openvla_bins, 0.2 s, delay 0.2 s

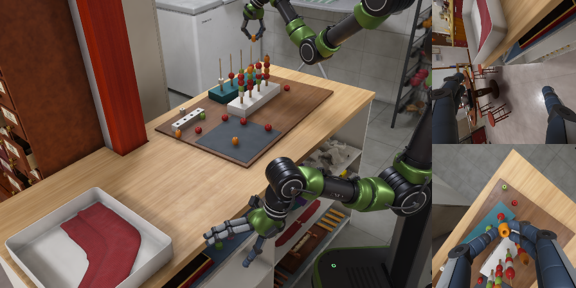R 169 -487 1794, 7 70 71, 100 -8 -2, 14, tips 0 -17 145, 12 15 147, -12 15 147. L 33 259 970, -74 64 20, 63 55 55, 126, tips 0 75 145, 12 -74 147, -12 -74 147. Base. Camera 861, -6 -83 -56

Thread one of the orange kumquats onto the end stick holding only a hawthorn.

128 131 131 128 128 128 0 128 128 128 128 128 128 128 128 128 128 128 128 128 128 128 255 128 128 128 128 128 128 128 128 128 128 128 128
